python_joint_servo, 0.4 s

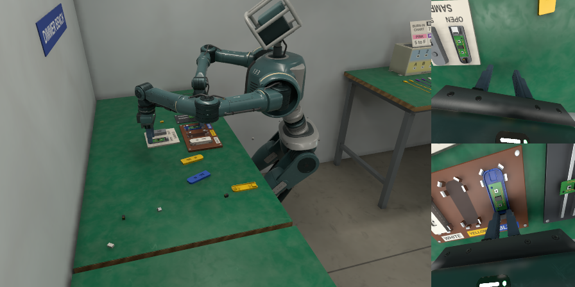R joints 96 21 -103 109 -89 79 72, 379 -29 834, 1 0 -100, 28 -96 1, 15. L joints 94 33 -92 70 -87 91 -140, 573 222 893, 0 0 -100, -8 100 0, 43. Torso joints 300. Base. Camera 247 1426 1560, 4 -86 -50, -100 -3 -2
right.servo_j([1.677, 0.363, -1.790, 1.907, -1.545, 1.372, 1.252])
right.gripper.move(0.015)
left.servo_j([1.637, 0.584, -1.601, 1.216, -1.521, 1.594, -2.435])
left.gripper.move(0.043)
torso.move(0.300)
base.move(0.000, 0.000, 0.000)

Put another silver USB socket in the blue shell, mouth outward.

right.servo_j([1.686, 0.366, -1.782, 1.911, -1.535, 1.378, 1.250])
right.gripper.move(0.028)
left.servo_j([1.638, 0.601, -1.601, 1.237, -1.521, 1.594, -2.422])
